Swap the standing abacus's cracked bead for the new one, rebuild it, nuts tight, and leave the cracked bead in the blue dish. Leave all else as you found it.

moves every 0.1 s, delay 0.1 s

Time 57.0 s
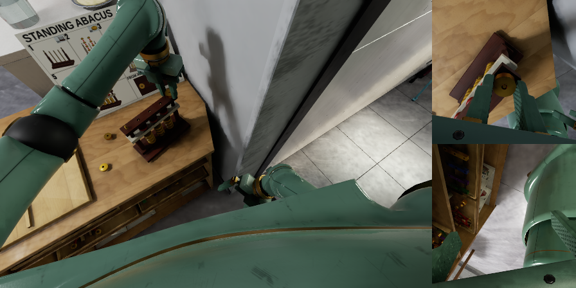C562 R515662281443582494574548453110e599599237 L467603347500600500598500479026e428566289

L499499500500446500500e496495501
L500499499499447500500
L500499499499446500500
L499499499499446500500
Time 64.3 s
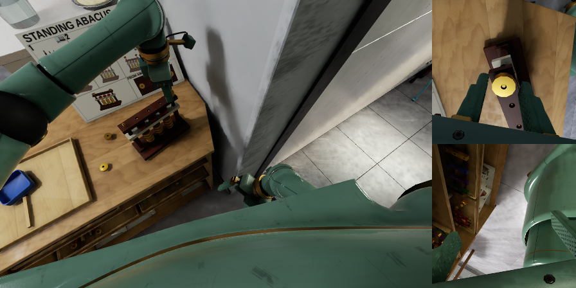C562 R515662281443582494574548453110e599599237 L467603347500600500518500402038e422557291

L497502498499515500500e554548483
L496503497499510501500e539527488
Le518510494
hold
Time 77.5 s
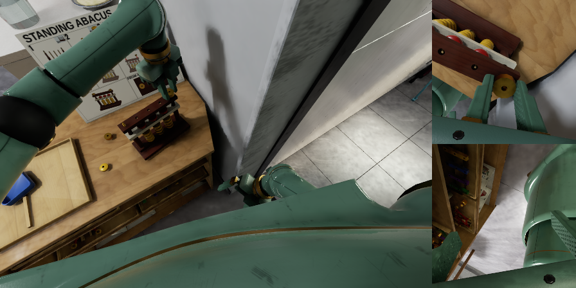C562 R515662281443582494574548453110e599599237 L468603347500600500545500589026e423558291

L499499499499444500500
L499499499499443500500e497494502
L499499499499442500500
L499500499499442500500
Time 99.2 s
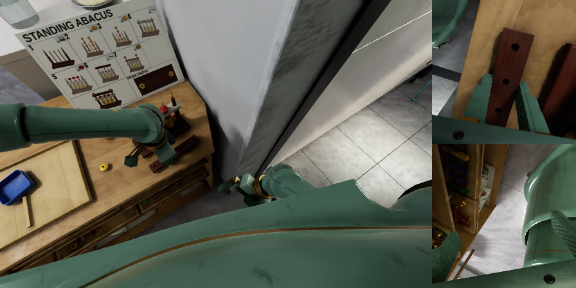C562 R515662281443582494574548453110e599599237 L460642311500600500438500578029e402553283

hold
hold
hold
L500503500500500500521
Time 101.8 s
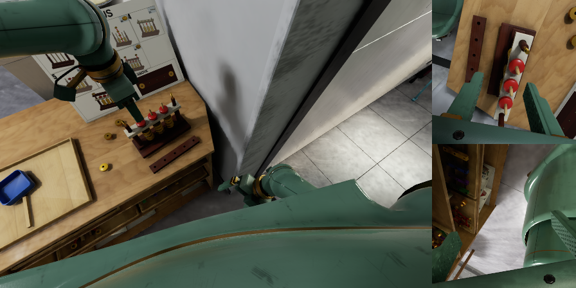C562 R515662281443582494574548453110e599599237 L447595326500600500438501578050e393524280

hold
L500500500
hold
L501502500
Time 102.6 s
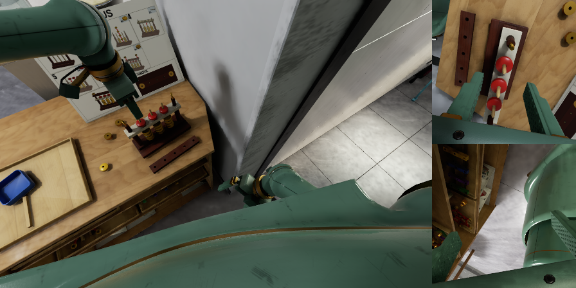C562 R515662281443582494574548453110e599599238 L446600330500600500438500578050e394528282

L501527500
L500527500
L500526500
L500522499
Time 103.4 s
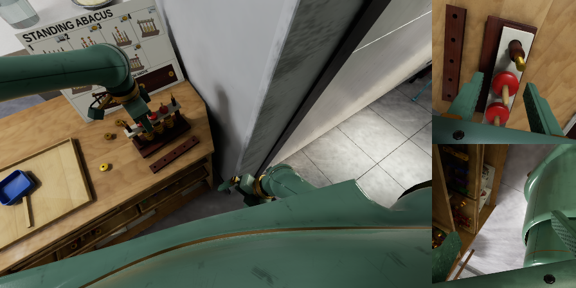C562 R515662281443582494574548453110e599599237 L447617330500600500438500578050e397539283

L500500500500501500460
L500500500500500500468
hold
hold
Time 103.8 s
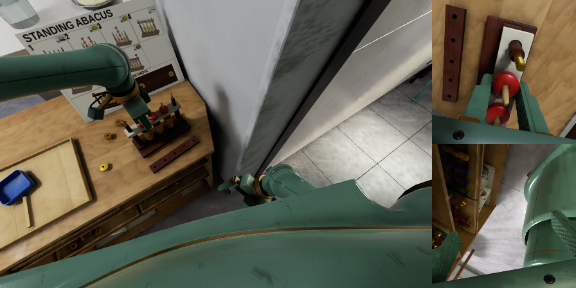C562 R515662281443582494574548453110e599599238 L447617330500600500438500579029e397539283

hold
L500496499
L500492500
L500486500
L500482500
L500478500
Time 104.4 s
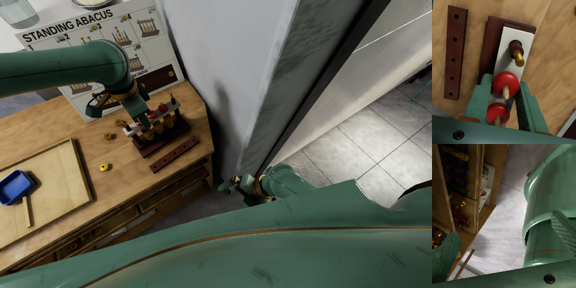C562 R515662281443582494574548453110e599599237 L447614330500600500438500579029e396537283

L500476500
L500475500
L500477500
L500479500
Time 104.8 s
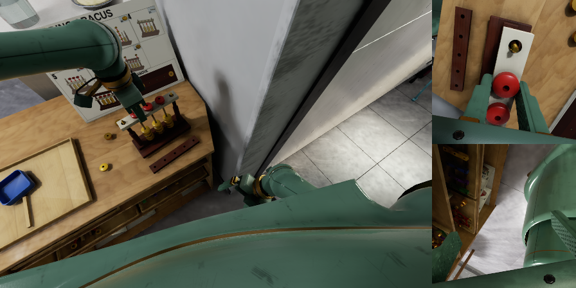C562 R515662281443582494574548453110e599599237 L447605330500600500438500578029e395532282

L499484500
L496489502
L493494504
L488497506
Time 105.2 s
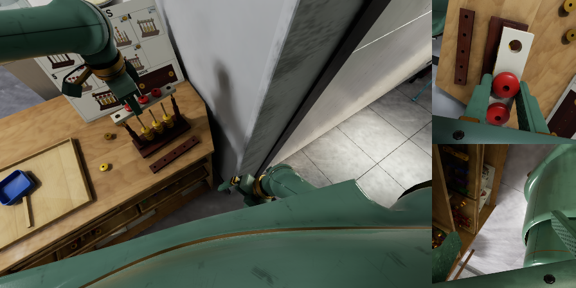C562 R515662281443582494574548453110e599599238 L446598331500600500438500578029e395528282

L485499508
L483499509
L484500509
L487499507
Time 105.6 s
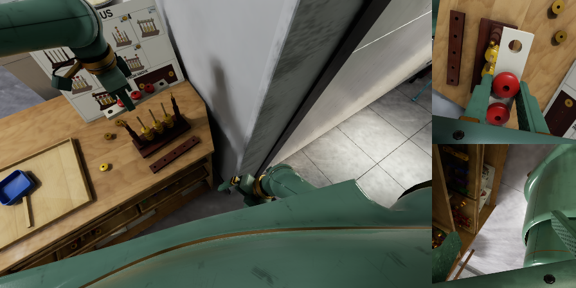C562 R515662281443582494574548453110e599599237 L440598334500600500438500578029e393528281

L491499505
L495499503
hold
hold
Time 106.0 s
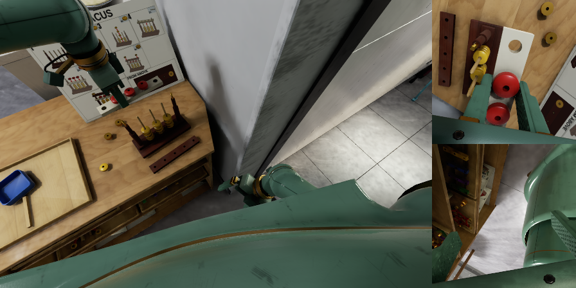C562 R515662281443582494574548453110e599599237 L436598336500600500438500578029e393529280

hold
L498502502
L496504504
L494508507
L492511509
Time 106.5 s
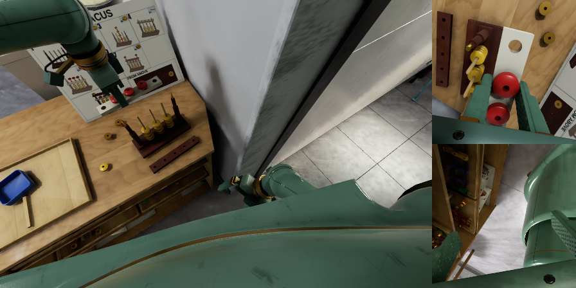C562 R515662281443582494574548453110e599599237 L435598337500600500438500578029e393530280

L491514511
L491516512
L492519512
L494520511
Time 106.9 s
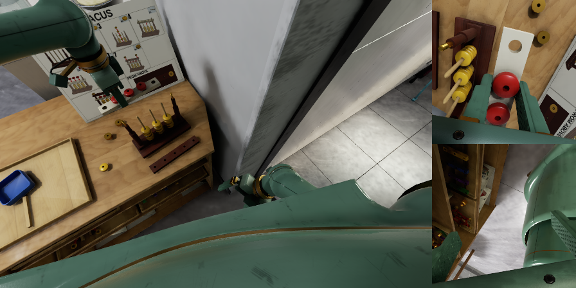C562 R515662281443582494574548453110e599599237 L432604342500600499438501578029e395534282

L496521510
L497522509e509512505
L500523507e510511505
L501523506
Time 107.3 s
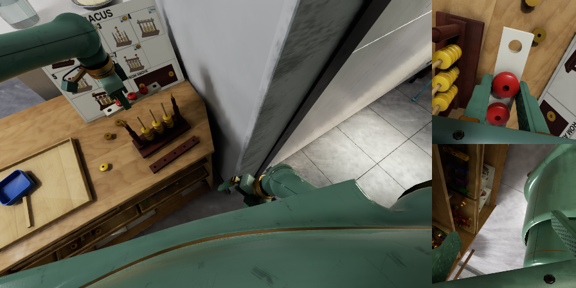C562 R515662281443582494574548453110e599599237 L430614346500600499438501578029e398540284

L503524505
L504523505
L506524504
L506524503
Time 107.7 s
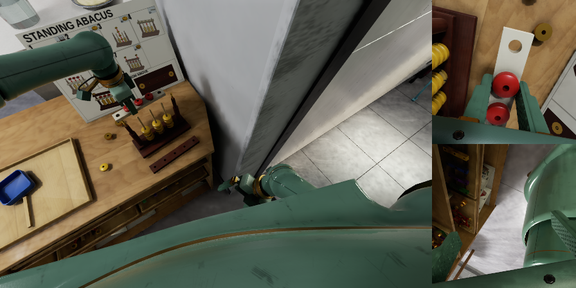C562 R515662281443582494574548453110e599599238 L431624349500600499438500578029e403546286

L506523504
L505522504
L505522503
L503520502
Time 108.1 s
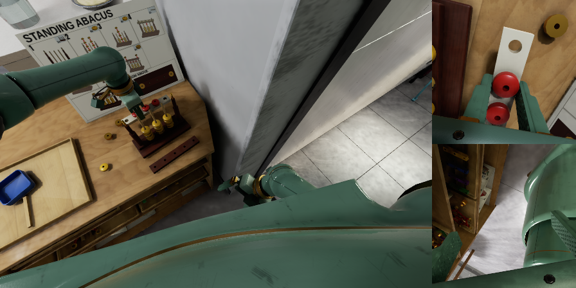C562 R515662281443582494574548453110e599599238 L433634351500600499438501578029e409553288

L502516501
L500513500
L500509500
L501507499
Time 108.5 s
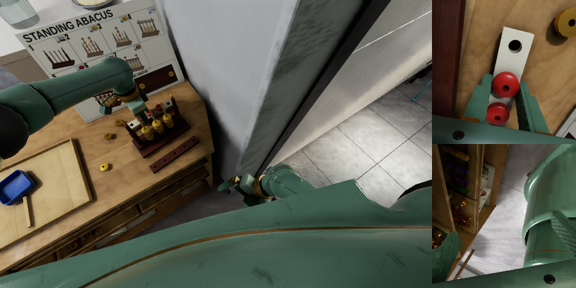C562 R515662281443582494574548453110e599599238 L434642351500600500438500579029e414558288

L500504500
hold
hold
hold
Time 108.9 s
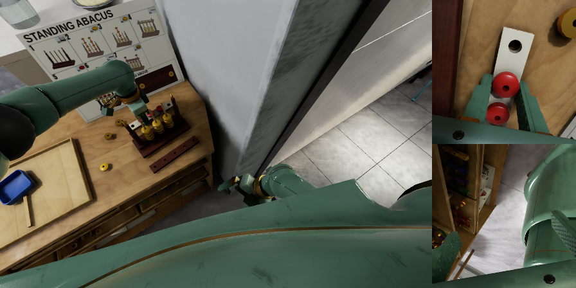C562 R515662281443582494574548453110e599599238 L434643352500600500438500578029e415559288

L500503499500500500521
hold
hold
hold
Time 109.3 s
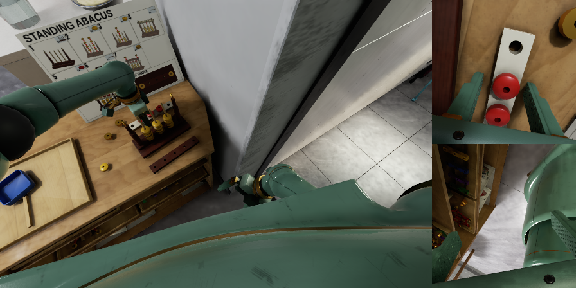C562 R515662281443582494574548453110e599599238 L434643351500600500438500578050e415559288

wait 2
L500488500
L500474500500501499481
L499459498500505500500e479473499
L500450494500509500500e476467498
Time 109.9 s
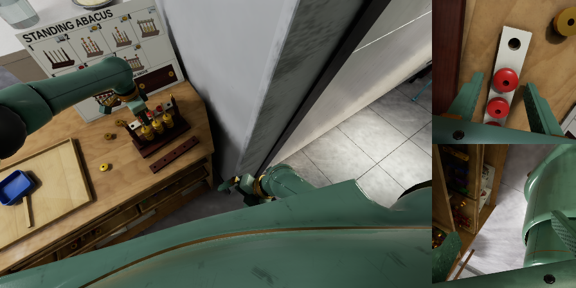C562 R515662281443582494574548453110e599599237 L434639351500600500438500579050e412556288

L500445493499512500500e477466496
L499443492499514500500e480467495
L500443491499515500500
L502443490499517501500
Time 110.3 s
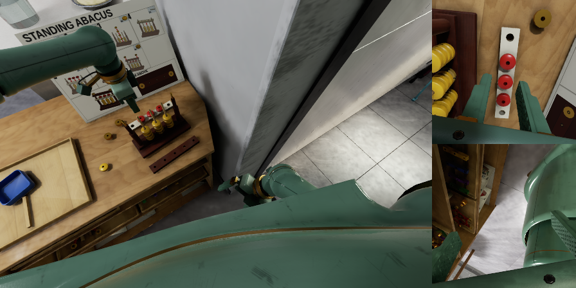C562 R515661281443582494574548453110e599598237 L434617349500600500452500588031e402542286

L506449486499521502500
L512458481498526503500
L520472474498532505500
L528484469499537507500
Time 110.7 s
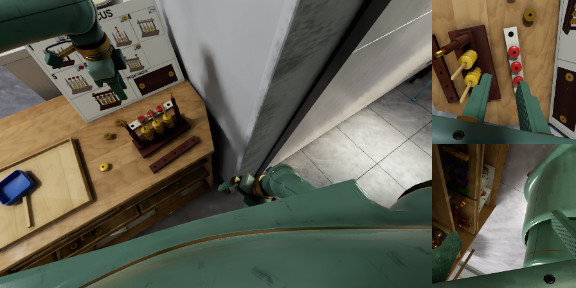C562 R515662281443582494574548453110e599599238 L436596343497600500479499598031e397531284

L534495464500541508500
L536501463502543509500
L532508467504540511500
L527515475506534512500
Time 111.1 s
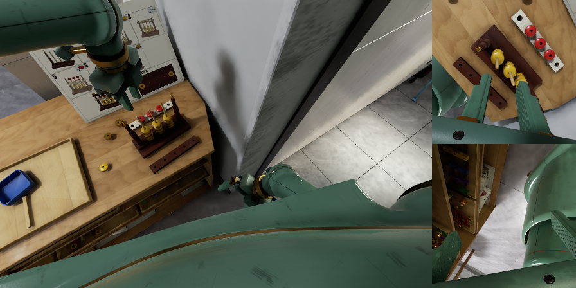C562 R515662281443582494574548453110e599599238 L449593329487599506536499593031e397528284

L519525485509526515500
L513534494514519517500
L506543504518513519500
L500548511520508520500
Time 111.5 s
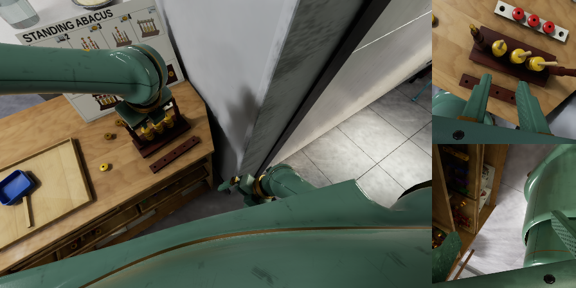C562 R515662281443582494574548453110e599599238 L457603322472592527570500572031e405533289

L498550513521506520500
L498545513521505518500
L499537510518504514500
L499527507514503510500e519533496
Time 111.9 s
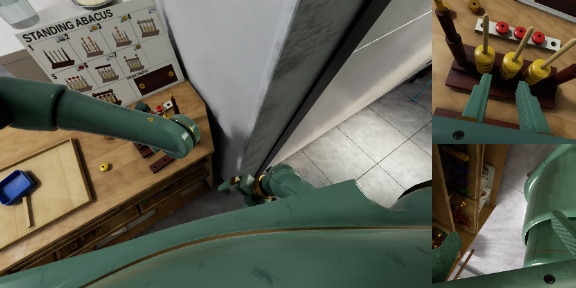C562 R515662281443582494574548453110e599599237 L457622327454570555577501564031e420547293

L499514504e508522495
L498505501503500502500
hold
hold
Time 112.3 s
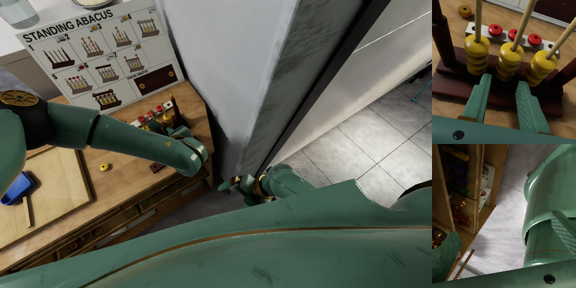C562 R515662281443582494574548453110e599599238 L457630329449558564579500562031e425557292

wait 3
L499500500
hold
hold
L500499500
hold
L499500502
L496502506500501500500
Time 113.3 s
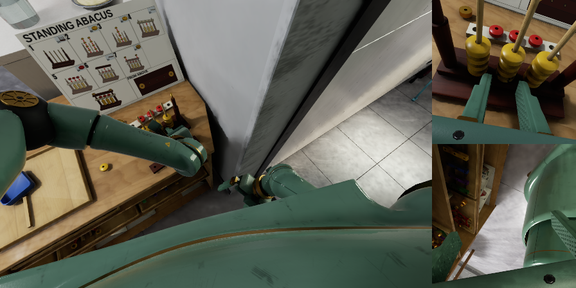C562 R515662281443582494574548453110e599599238 L457630329449557564578500562031e425557292

L494503509
L493502510
L493500509
L493500508
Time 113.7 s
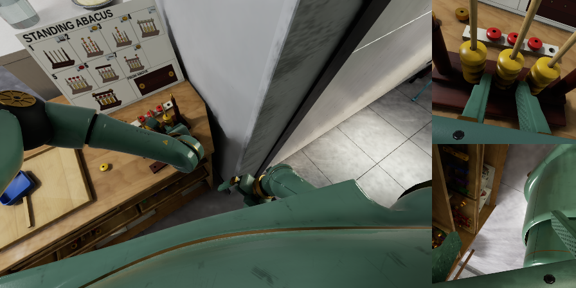C562 R515662281443582494574548453110e599599238 L455631333450557565579500561031e424556292

L495500506
L497500503
hold
hold
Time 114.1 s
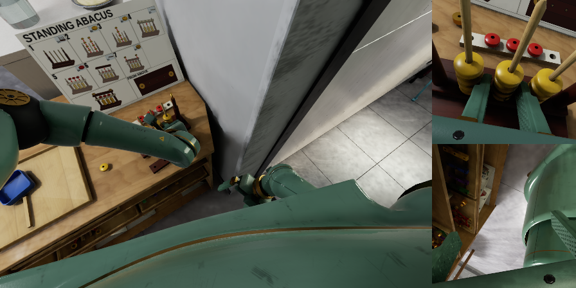C562 R515662281443582494574548453110e599599238 L452631335450557565579500561031e423556292

L501499500500500500492
hold
hold
hold
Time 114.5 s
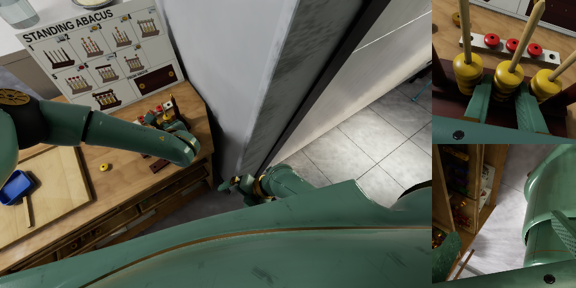C562 R515662281443582494574548453110e599599238 L453631335450557565579500561028e423556292

L500500499500500500494
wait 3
L500494500
L500488500
L500481500
L500476500
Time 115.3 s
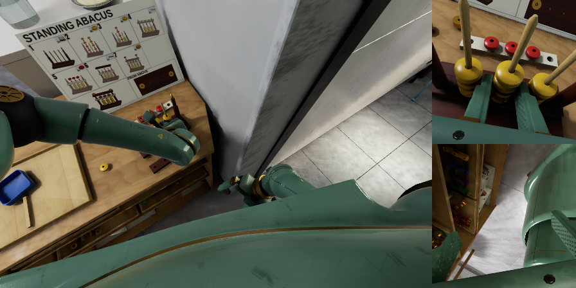C562 R515662281443582494574548453110e599599238 L453628335450558565579500561028e422554292

L499471500
L500468500
L500467500e494476503
L500468500e495476503
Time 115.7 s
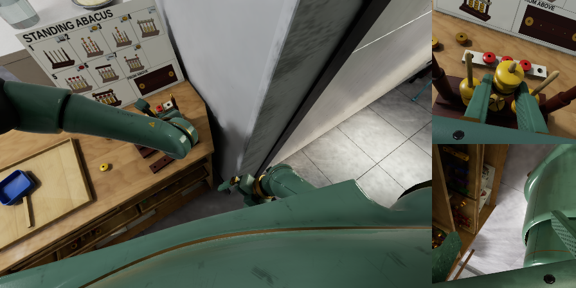C562 R515662281443582494574548453110e599599238 L453616335450558565579500561028e419547293

L500470500e495478502
L500473500
L500478500
L499484500
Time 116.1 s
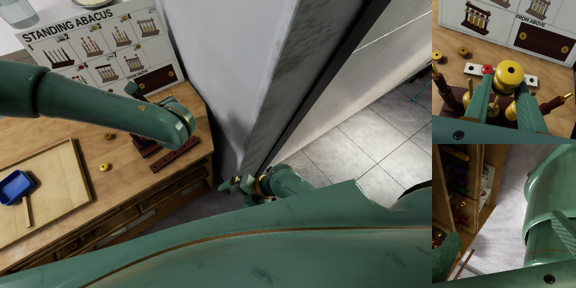C562 R515661281443582494574548453110e599598237 L453604335450558565579500561028e417538294

L499492500
hold
hold
L498500498
L495500495
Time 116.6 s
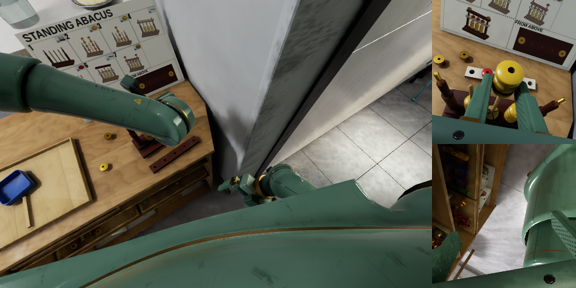C562 R515661281443582494574548453110e599598237 L452601335450557564579500561028e416535294

L492500493
L490500492
L489500491
L488501490500499500500
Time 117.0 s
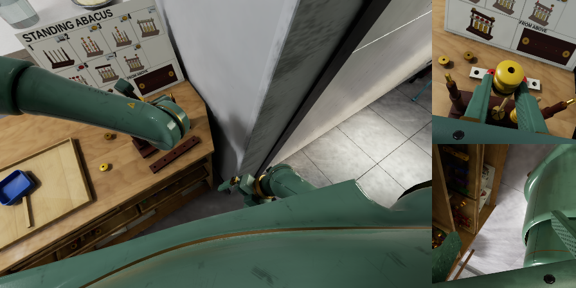C562 R515661281443582494574548453110e599598237 L449601333450557565579500561028e414534293

L489501491
L492502494
L495504496
L498506497
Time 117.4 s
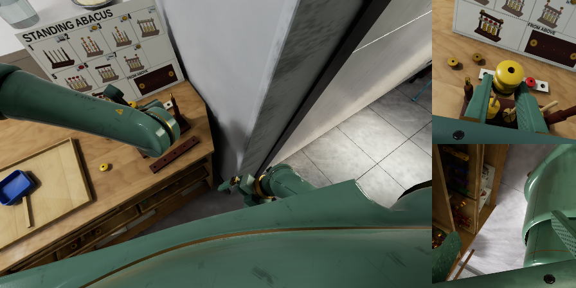C562 R515661281443582494574548453110e599598237 L445601330449557564579500562028e410534291

L499507499
L500506500
hold
hold
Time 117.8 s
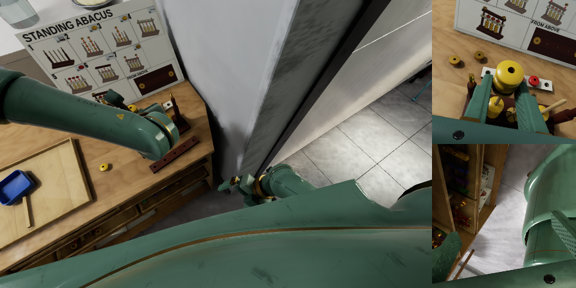C562 R515661281443582494574548453110e599598237 L444604329449557564578500562028e410536291

L500500499
hold
L500501500
L500505500
L500510500
L500513499
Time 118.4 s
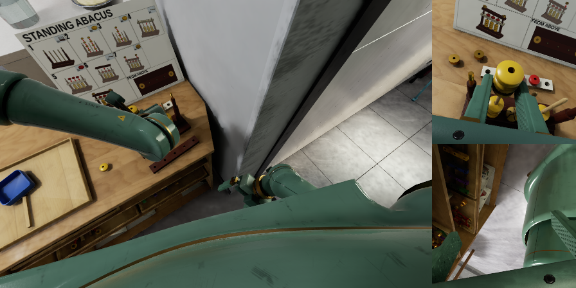C562 R515661281443582494574548453110e599598237 L444605329449558564578500562028e410537291

L500514499
L500515500
L500516500
L500518500
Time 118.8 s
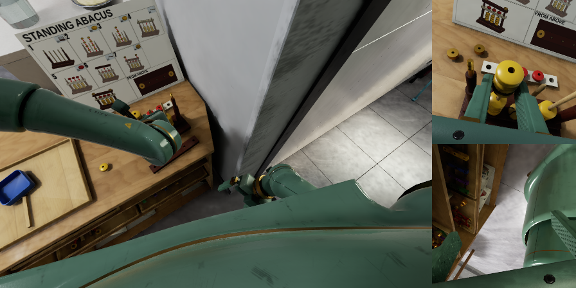C562 R515661281443582494574548453110e599598237 L444611329449557564578500562028e411541291

L500520499
L500516499
L500511499
L500505500
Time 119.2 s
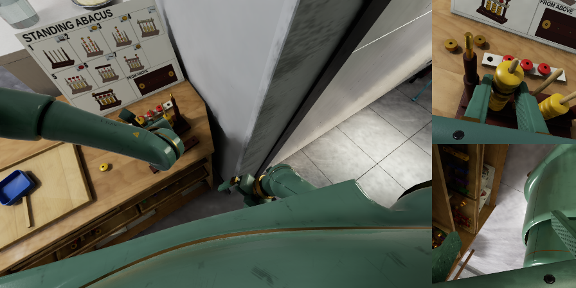C562 R515661281443582494574548453110e599598237 L445619329449557564578500562028e413547291

hold
hold
L500500500500500500515
L500500500500500500503
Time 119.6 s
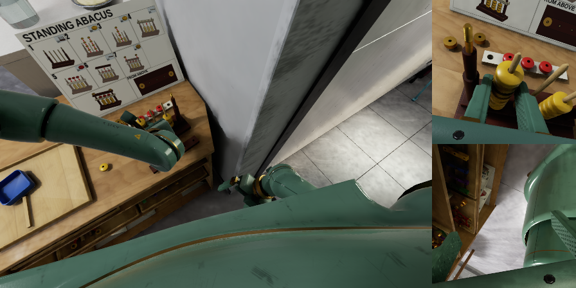C562 R515661281443582494574548453110e599599238 L445620329449557564578500562028e413547291

hold
hold
hold
hold
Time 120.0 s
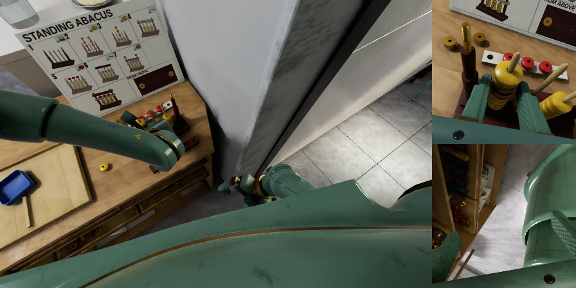C562 R515661281443582494574548453110e599598237 L445620329449557564578500562031e413548291

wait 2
L506499492
L512500486
L515504487
L514509493
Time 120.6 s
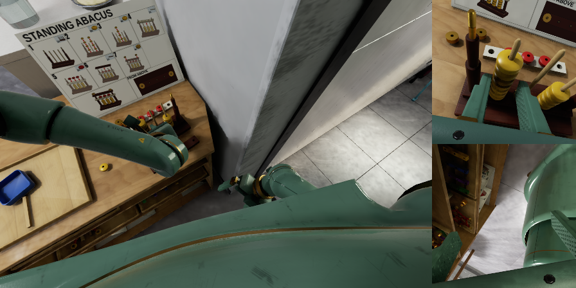C562 R515661281443582494574548453110e599598238 L448620326449557564579500562031e414549291

L516516501
L517521509
L517522511
L514519509
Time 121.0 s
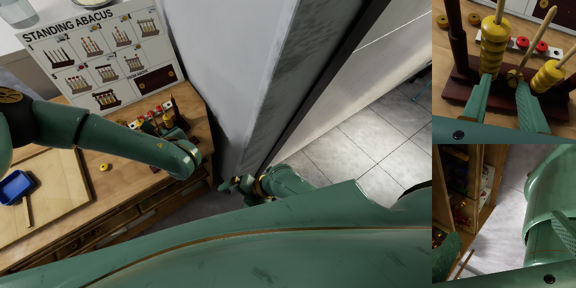C562 R515661281443582494574548453110e599598237 L454628327449557564578500562031e421554292

L508511505
hold
hold
hold
